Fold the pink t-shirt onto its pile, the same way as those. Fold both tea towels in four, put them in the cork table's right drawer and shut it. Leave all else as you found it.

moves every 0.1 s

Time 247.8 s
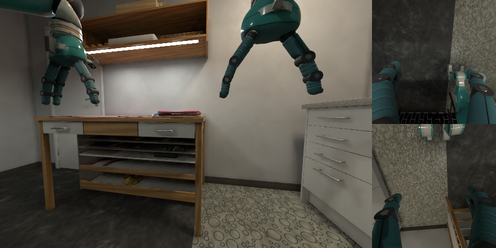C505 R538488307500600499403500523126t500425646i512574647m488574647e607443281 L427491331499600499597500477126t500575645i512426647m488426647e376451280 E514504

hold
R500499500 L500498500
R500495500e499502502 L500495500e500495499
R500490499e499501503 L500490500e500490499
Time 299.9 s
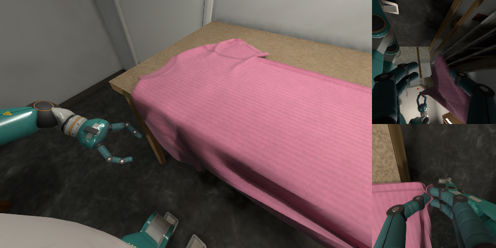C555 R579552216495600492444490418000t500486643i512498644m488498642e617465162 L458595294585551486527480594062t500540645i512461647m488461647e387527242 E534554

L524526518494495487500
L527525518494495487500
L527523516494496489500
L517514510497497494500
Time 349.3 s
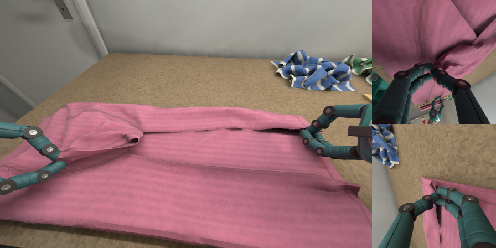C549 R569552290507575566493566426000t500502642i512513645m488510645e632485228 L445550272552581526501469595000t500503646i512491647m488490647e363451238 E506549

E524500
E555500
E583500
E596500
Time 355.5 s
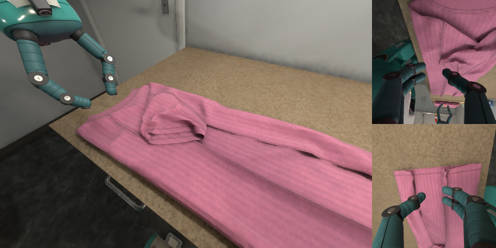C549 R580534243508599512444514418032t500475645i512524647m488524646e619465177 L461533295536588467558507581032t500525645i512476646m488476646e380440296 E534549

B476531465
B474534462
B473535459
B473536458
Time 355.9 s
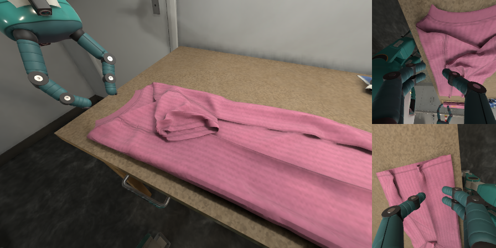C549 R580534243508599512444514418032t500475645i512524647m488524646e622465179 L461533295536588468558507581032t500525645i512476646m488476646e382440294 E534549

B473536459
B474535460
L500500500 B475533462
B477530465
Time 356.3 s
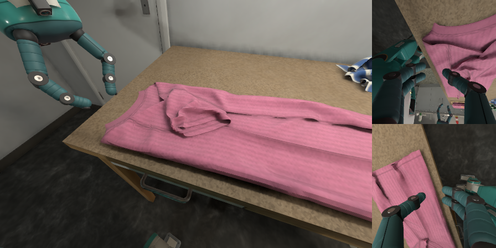C549 R580534243509599512444515418032t500475645i512524647m488524646e622465179 L461533295536588467558507581032t500525645i512476646m488476646e382440295 E534549

B480526470
B483522475
B487517480
B491511487
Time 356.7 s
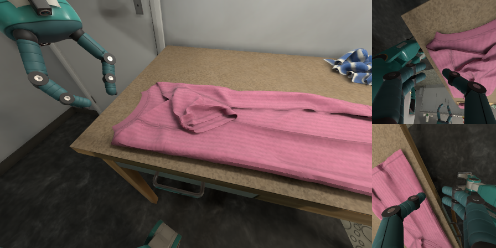C549 R580534243509599512444515418032t500475645i512524647m488524646e621465178 L461533295536587467558506581032t500525645i512476646m488476646e381440295 E534549

B496505494
hold
hold
hold
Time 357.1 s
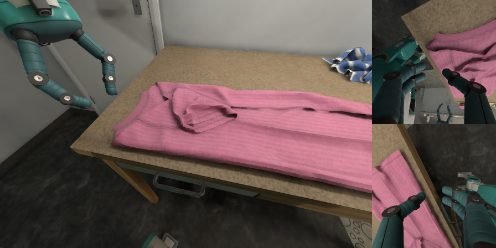C549 R580534243508599512444514418032t500475645i512524647m488524646e619465177 L461532295536588467558507581032t500525645i512476646m488476646e380440296 E534549

hold
hold
E500494
E500483
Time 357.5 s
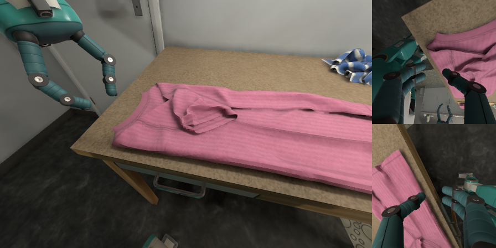C548 R580534243508599512444514418032t500475645i512524647m488524646e619466177 L461533294536588468558507581032t500525645i512476646m488476646e380441296 E534548

E500475
E500478
hold
hold
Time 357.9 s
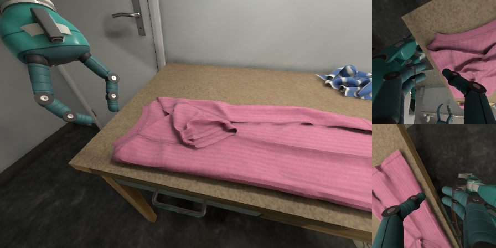C544 R580536242508599512444514418032t500475645i512524647m488524646e619467176 L461535293536588468558507581032t500525645i512476646m488476646e380442295 E534543

hold
hold
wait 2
R484495511500504501500t500497500i500504500m500504500 L504496511504504501500t500504500i500496500m500496500
R467493521499509502500t500494500i500506500m500506500 L507495522508508502500t500506500i500494500m500494500
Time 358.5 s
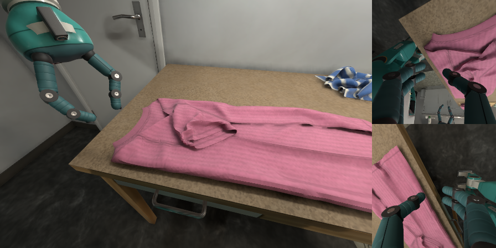C543 R575535245508599511441514421035t500473645i512525647m488525646e619469180 L462534297534589470561504579035t500527645i512474647m488474646e381442296 E534543

R461495526499510502500m500506500 L508497526509510503500
R461497525498510502500 L508498525508509504500
R461498523498511502500 L508497523508509504500
R461498522499511502500 L507498522509509503500
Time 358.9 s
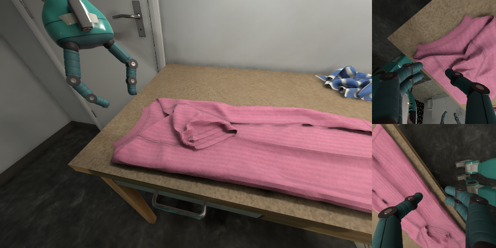C543 R558533255507600507428510431044t500469645i512530647m488530647e614475203 L465533308525594477572498569044t500531645i512470647m488470646e387442302 E534543

R461498522499510502500 L507499522509510503500
R461499521498510502500 L506499521509510503500
R460500520498510503500 L506499520509509503500
R460499519499510503500 L506499520509509504500
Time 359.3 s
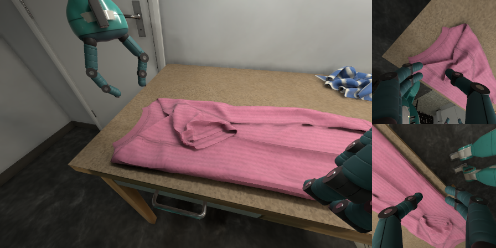C543 R541533264504600503418505443044t500469645i512530647m488530647e604480222 L468533317518598487582493557044t500531645i512470647m488470646e393442306 E534543

R460499518499510503500 L506499518508509504500
R460500518499510502500 L506499517508509503500
R459500517499510502500 L506500517508510503500e512496507
R459500515499510502500 L505500516508510503500
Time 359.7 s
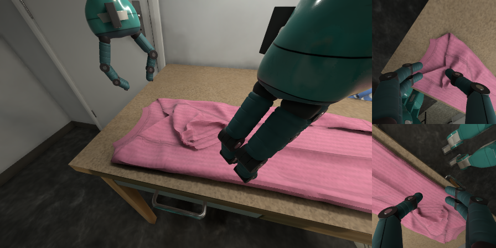C543 R523533272502600501410502456044t500469645i512530647m488530647e590482237 L470533325511599497590491544044t500531645i512470647m488470646e398442310 E534543

R459501514500512502500 L505500516506511503500
R459502514500513501500 L505502515502512502500
R459503514500513501500 L505503515501513502500
R458504513501513501500 L505504514501514502500
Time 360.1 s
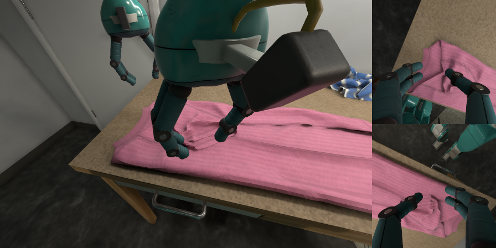C543 R504534278500600500403500475044t500469645i512530647m488530647e574484247 L472534332507600499596493525044t500531645i512470647m488470646e403442313 E534543

R458505513501513500500 L506505513501514502500
R458506513500513500500 L505506513501513502500
R458507513501513500500 L505507512502513502500
R458508513501513501500 L506507512502513502500
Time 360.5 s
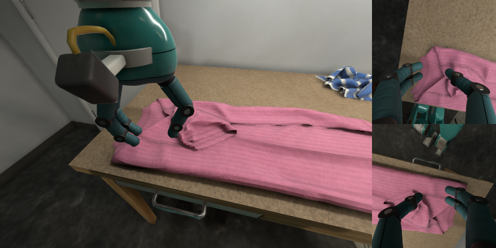C543 R486537284501600500400501495044t500469645i512530647m488530647e555485253 L475537337504600499600496505044t500531645i512470647m488470646e409444316 E534543

R458509512501514501500 L506508511501513502500
R459509512501514500500 L505509510501513502500
R458509512501513500500 L505509509501513502500
R461509511501512501500 L505509508501512502500e512502505
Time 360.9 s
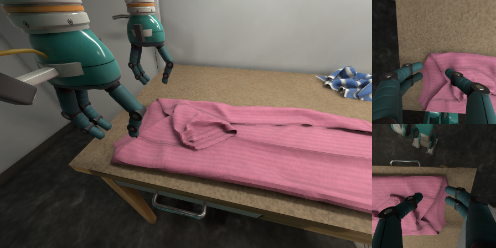C543 R467541289501600500401501516044t500469645i512530647m488530647e535485255 L477540342501600500599499485044t500531645i512470647m488470646e414447319 E534543

R476506507500507501500 L503506505501508501500
hold
hold
hold
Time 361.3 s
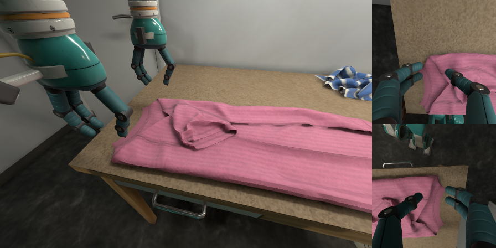C543 R463542291500600500402500520044t500469645i512530647m488530647e528485255 L477541343501600501598500480044t500531645i512470647m488470646e416446320 E534543

hold
hold
L500501500
R500502500 L500503500
L500503500
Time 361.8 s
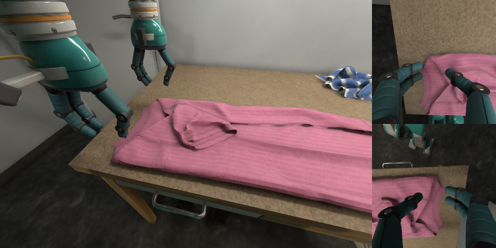C543 R463542291500600500402500519044t500469645i512530647m488530647e528485255 L477542343501600501598499480044t500531645i512470647m488470646e416447320 E534543

R499501500 L499502500
hold
hold
hold
R503508499500501499500 L501508498
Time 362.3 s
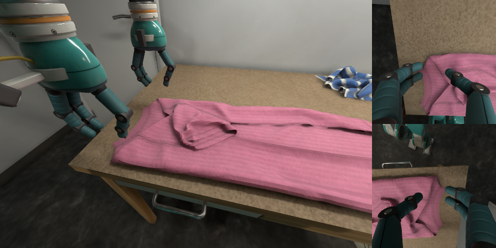C543 R463542291500600500402500519044t500469645i512530647m488530647e528485255 L477542343501600501598499480044t500531645i512470647m488470646e416447320 E534543

R505516498 L501516497499500499500
R505518499500500498500 L501520497
R505517499 L502518497500500498500
R505518499499500498500 L501518496500500498500
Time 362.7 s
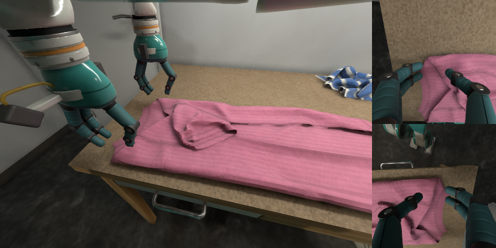C543 R465550290503600500402503520044t500469645i512530647m488530647e529489254 L478550341502600500598498480044t500531645i512470647m488470646e417451321 E534543

R505517499 L501517497
R503510499500500499500 L500511498500500499500
L500504499
R500500500
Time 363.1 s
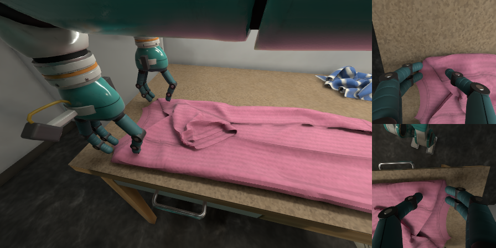C543 R467554290504600500402504520044t500469645i512530647m488530647e529491253 L478555340504600500598496480044t500531645i512470647m488470646e418453321 E534543

hold
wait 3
R500501500 L500502500
R500503500 L500503500
R500503500 L500503500
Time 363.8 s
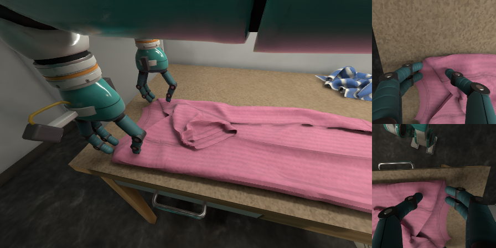C543 R467555290504600500402504520044t500469645i512530647m488530647e528491253 L478556340504600500598496480044t500531645i512470647m488470646e418454321 E534543

R500503500 L500503500
R500503500 L500503500
R500503500 L500503500
R500502500 L500503500
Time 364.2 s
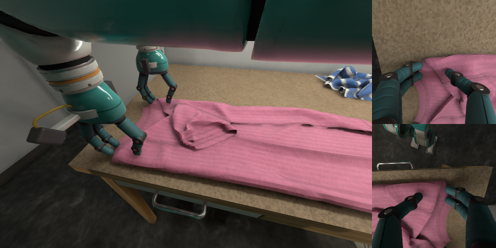C543 R467556290504600500402504520044t500469645i512530647m488530647e528492253 L478557340504600500598496480044t500531645i512470647m488470646e418454322 E534543

R500502500 L500503500
R500502500 L500503501
R500503500 L500503500
R501503500 L501503500
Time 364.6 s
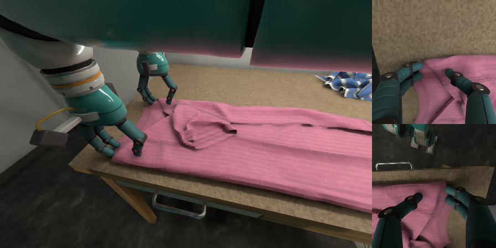C543 R467557290504600500402504520044t500469645i512530647m488530647e528492252 L478558340504600500598496480044t500531645i512470647m488470646e419455322 E534543

R501502500 L500503500
R500502500 L500503500
R500503500 L500503500
R500503500
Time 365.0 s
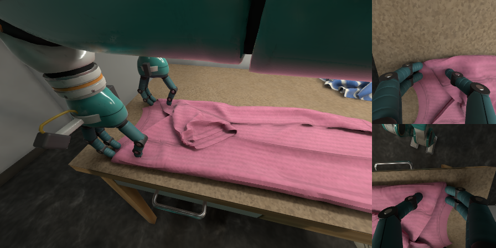C543 R467558290504600500402504520044t500469645i512529646m488530646e528493252 L478559341504600500598496480044t500531645i512470647m488470646e419456322 E534543

R501503500 L500503500m500500501
Ri500501500 Lt500500501
hold
Rm500500501
hold
Lt500501500
Rt500501500i500502501
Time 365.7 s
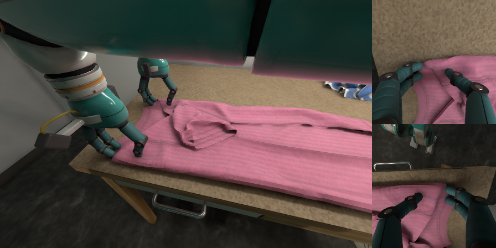C543 R467558290504600500402503520044t500469645i512529646m488530646e529493252 L478559341504600500598496480043t500531646i512470647m488470646e419456322 E534543

hold
Rt500505500i500496500m500496500 Lt500495500i500505500m500504501
L500502500
Rt500505500i500495500 Lt500495500i500505500m500505500
R501502500t500505500i500495500m500496500 Lt500494500i500505500m500505500
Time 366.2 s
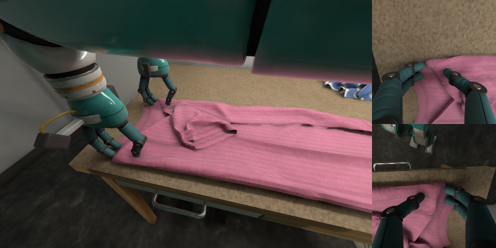C543 R467558290503600500402503520038t500473645i512528646m488529646e529493252 L478559341503600500598497480038t500528646i512474647m488471647e419456322 E534543

Rt500505500m500496500 Lt500494500i500505500m500506500
Rt500505500i500495500m500501500 Li500505500m500501500
Rt500505500i500495500 Lt500494500i500505500
Rt500505500i500495500 Lt500494500i500505500
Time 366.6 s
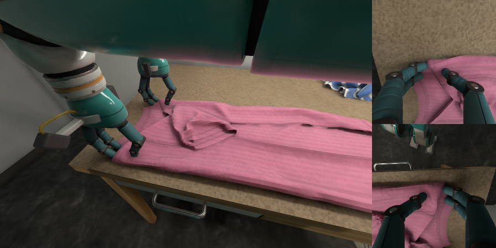C543 R467558290504600500402504520031t500478646i512525647m488528646e528493252 L478559341504600500598496480030t500523646i512480647m488471647e419456322 E534543

R501503500t500505500i500495500 Lt500493499i500505500
Rt500505500i500494500 Lt500498499i500505500m500501500
Rt500506500i500499500 Li500506500
Rt500506500 Li500506500
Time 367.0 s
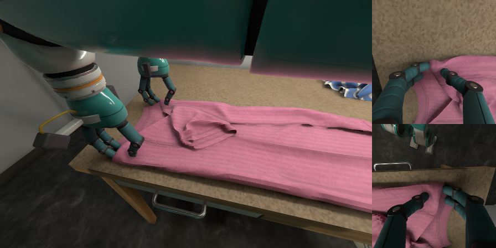C543 R466558290504600500402504520027t500482646i512524647m488528646e528493252 L478559341504600500598496480027t500522646i512484647m488471647e419456322 E534543

R502502500t500507499 Li500506500
R501502500t500502499 Li500507499
Rt500510496i500491498m500493499 Lt500499500i500508499
Rt500518492i500484495m500486497 Lt500495498i500506497m500504499
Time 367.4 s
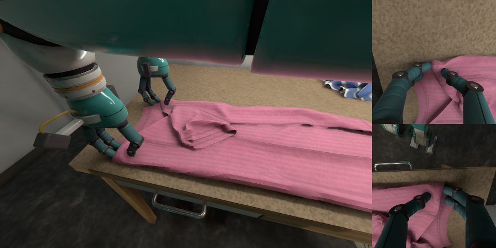C543 R467558290504600500402504520019t500488645i512522646m488527646e528493252 L478559341504600500598496480025t500522646i512487648m488472647e419456322 E534543

Rt500523488i500480493m500482495 Lt500485495i500512495m500511498
R500502500t500518490i500484494m500484495 Lt500477490i500517491m500517495
R500502500t500513493i500488496m500489497 Lt500479490i500517492m500517495
L500502499t500485493i500515493m500513496
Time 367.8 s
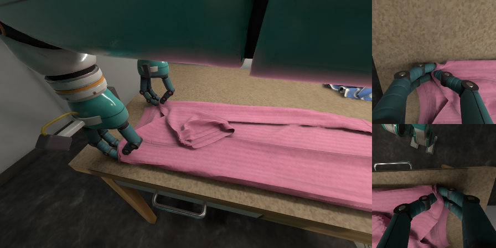C543 R467559290504600500402504520000t500498640i512513644m488515643e528493252 L478559340504600500598496480000t500507640i512494644m488488642e419456322 E534543

R500502500t500512494 L500502500t500488495i500515494
Ri500487496m500491498 L500503500
Rt500513494 Lt500488495i500516494m500503500
R500503500t500513493 Lt500487494i500517493
Rt500514493i500486495m500490497 Lm500503500
Lt500486493i500518492m500504499
Li500519492
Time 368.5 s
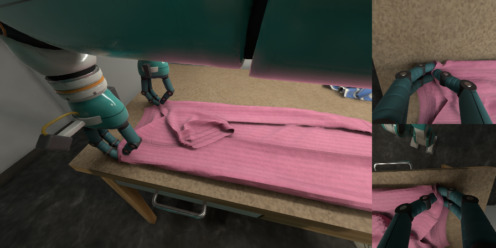C543 R467559290504600500402504520000t500499642i512513645m488515644e528493252 L478559341504600500598496480000t500506642i512494646m488493642e419456322 E534543

R500503500t500515492i500485494m500489496
Lt500485493
R500502500 Li500519491m500504499
Li500520491m500505498
Lt500485492
L499503499t500484492
R500503500 Li500521490
L499503500m500506498
Lt500484491
R500502500
Li500522489
Lt500483491m500506497
L499502499
hold
L499503500
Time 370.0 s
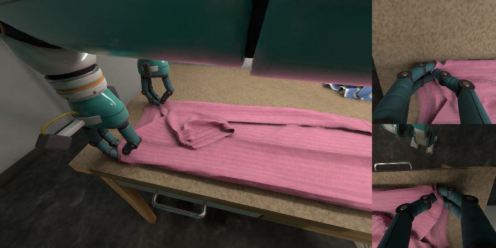C543 R467559290504600500402504520000t500499642i512513645m488515645e528493252 L478559341504600500598496480000t500505643i512494647m488493643e419456322 E534543

R500503500 Lm500507497
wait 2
R501491500500500501500 L500491499499500502500
R502479500500500502500 L501479499499500503500
R504473500500500503500t500515491i500484494 L503472501500500503500
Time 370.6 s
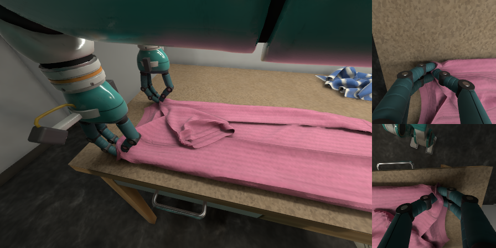C543 R467554290503600500402503520000t500499642i512513645m488515644e531491253 L479554340502600499598498480000t500505643i512494647m488493643e419453322 E534543

R505474499500500503500m500489496 L504472500i500523489
R505474498 L506473499
R506473499t500515491m500489496 L506474499499500501500
R508473499e510484505 L507474499t500483490
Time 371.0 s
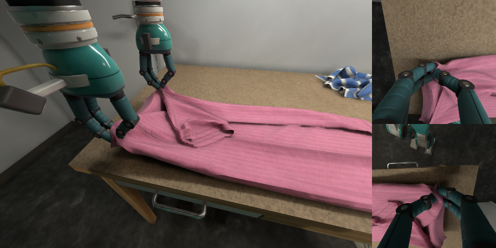C543 R470542289500600500402500520000t500499642i512512645m488514644e536487255 L481542340500600499598500480000t500505643i512495648m488493643e418448321 E534543

R509474498m500489496e513477507 L509474498t500482490
R509475498t500516491e513479506 L510474497
R510476498e513486503 L511475497501500501500
R512475497500500502500m500488496e515490501 L512476498m500508497
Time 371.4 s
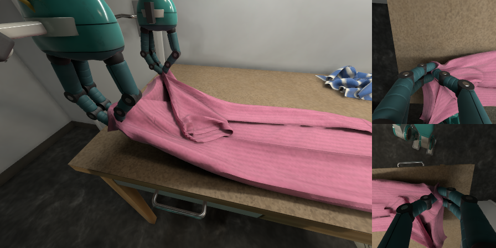C543 R474530288500600500402500520000t500500642i512512646m488514645e541479257 L485530339499600500598501480000t500505643i512495648m488493643e419443320 E534543

R513476497500500503500i500483493m500488495 L513476497501500502500i500523488
R514477497500500503500 L515477497502500503500
R515477497500500503500 L516478497502500504500
R517477497500500503500t500516490e523484499 L516478497502500503500e518487500
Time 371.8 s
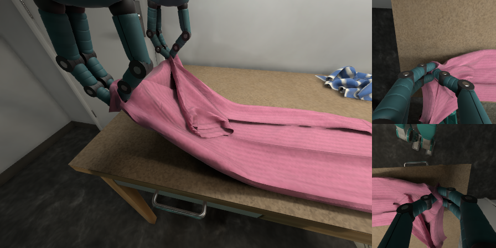C543 R480520287495600501402495520000t500500642i512512646m488514645e550476257 L491520338495600502598505480000t500505643i512495648m488493643e425439320 E534543

R517478497500500503500e524480498 L517478496502500503500
R517479496501500503500e523486497 L517479496502500503500
R518480496500500503500 L518480496502500503500
R520481497500500503500 L519481496503500503500
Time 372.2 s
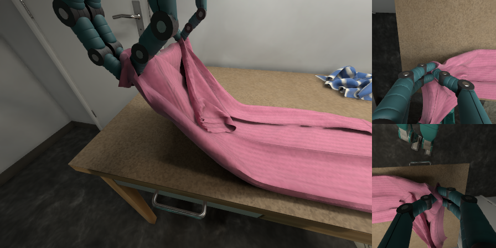C543 R488510285491600502402491520000t500500642i512512646m488514645e560469256 L499510337491599505598510481000t500505643i512495648m488493643e433434320 E534543

R521482496500500503500e523489493 L520481496503500502500
R522484495500500503500e525483491 L521483495503500502500
R522484496500500502500e524486490 L523484495503500502500
R522484496500500503500 L523486495503500503500
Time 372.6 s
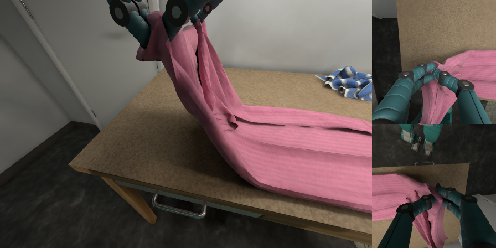C543 R497503284487599503403486520000t500500642i512512646m488514645e571464252 L508503335488599510597514481000t500505643i512495648m488493643e443430319 E534543

R523486495500500503500 L523486495502500503500
R524486495501500503500 L523486495501500503500
R523487496501500504500 L522487495501500503500
R514493497 L514493497
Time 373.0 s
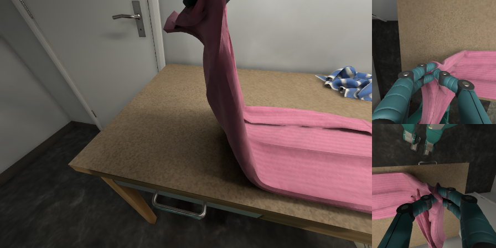C543 R507496282481598504404481520000t500500642i512512646m488514645e581464246 L518497333483598513596519481000t500505643i512495648m488493643e455428316 E534543

hold
hold
R499500501 L499500500
hold
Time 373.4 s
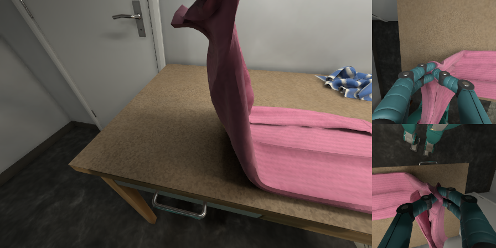C543 R509496281481598504404480520000t500500642i512512646m488514645e582464246 L519496333483598513596520482000t500505643i512495648m488493643e457428316 E534543

hold
R501500500 L501500501
R501500501 L502501501
L501501501
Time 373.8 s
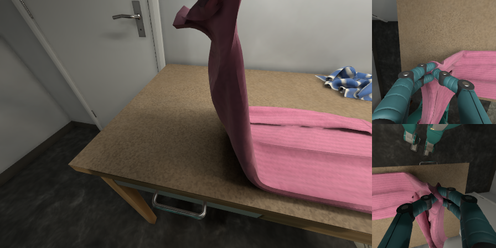C543 R509496282481598504404480519000t500500642i512512646m488514645e582464246 L520496333483598513596520481000t500505643i512495648m488493643e457428316 E534543

hold
hold
hold
hold
E495499
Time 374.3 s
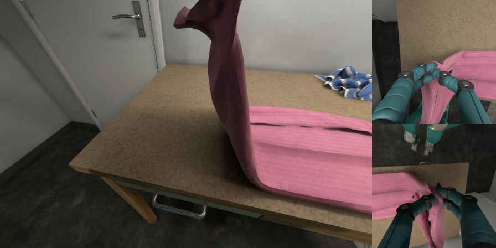C543 R509496282481598504404480520000t500500642i512512646m488514645e582464246 L520496333483598513596520481000t500505643i512495648m488493643e457428316 E534543

E474497
E447493
E427490
E428489
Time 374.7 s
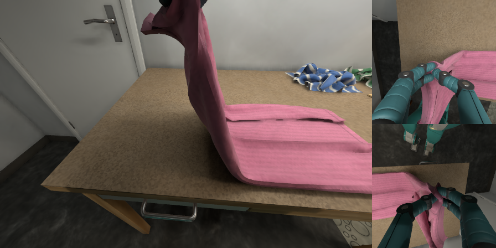C542 R499496282480598500402480502000t500500642i512512646m488514645e578464259 L501497334481598509598520499000t500505643i512495648m488493643e442429306 E524542

E451493
hold
hold
hold
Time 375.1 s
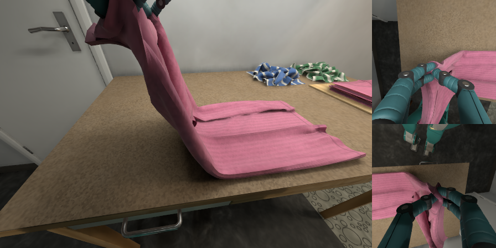C541 R491497281481598497403480486000t500500642i512512646m488514645e571465272 L483497333479598506597520515000t500505643i512495648m488493643e430429295 E515540

hold
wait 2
B500499500
B501497500
B503493500
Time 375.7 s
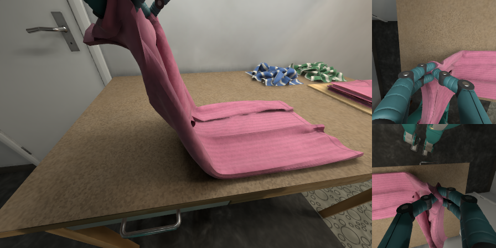C541 R490497281481598497403480485000t500500642i512512646m488514645e571465272 L483497333479598506597519516000t500505643i512495648m488493643e430429295 E514540

B506488500
L502500500500500501500 B508483500
B509479500
B510475500
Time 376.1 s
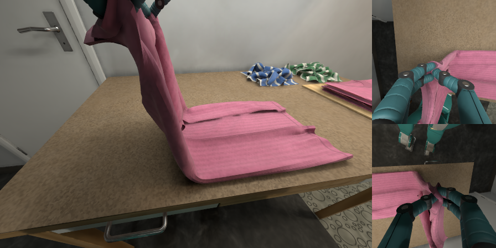C541 R490497281481598497403480486000t500500642i512512646m488514645e570465271 L483497332479598506597520516000t500505643i512495648m488493643e429429295 E514540

B512471500
B513468500
B514466500
B515465500
